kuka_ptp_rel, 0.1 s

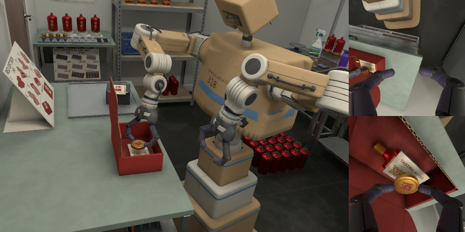R joints 103 3 -103 92 -68 -7 62, 444 -28 72, 30 15 -94, -46 89 -1, 47, tips 0 -33 131, 0 30 131. L joints 126 49 -103 131 -71 18 84, 339 235 167, 13 -21 -97, 3 98 -21, 48, tips 0 33 130, 0 -32 131. Torso joints 457. Base. Camera 860 771 685, -51 -72 -47, -84 53 10

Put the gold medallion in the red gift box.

R: PTP_REL {A1 -0.88, A2 0.08, A3 -0.44, A4 -0.05, A5 0.51, A6 -0.86, A7 -0.28}
R: GRIP(31.8)
L: GRIP(47.9)
